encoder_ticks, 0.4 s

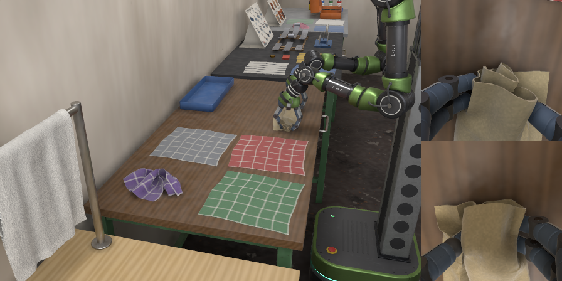R joints -22 -20 119 -16 -63 -155, 388 -126 857, 0 0 -100, -100 1 0, 32, tips 0 -25 146, 12 26 147, -12 23 147. L joints -27 -17 117 -19 -65 -151, 393 99 857, 0 0 -100, 100 -1 0, 32, tips 0 24 145, 12 -23 147, -12 -28 147. Torso joints 684. Base. Camera 252 1702 1585, 26 -86 -45, -96 -28 -3
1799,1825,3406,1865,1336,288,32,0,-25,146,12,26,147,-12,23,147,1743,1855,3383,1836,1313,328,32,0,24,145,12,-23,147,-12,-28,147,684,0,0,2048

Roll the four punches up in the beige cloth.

1800,1826,3405,1866,1335,287,15,0,-16,146,12,17,147,-12,14,147,1743,1855,3382,1836,1313,328,18,0,16,145,12,-15,147,-12,-20,147,684,0,0,2048
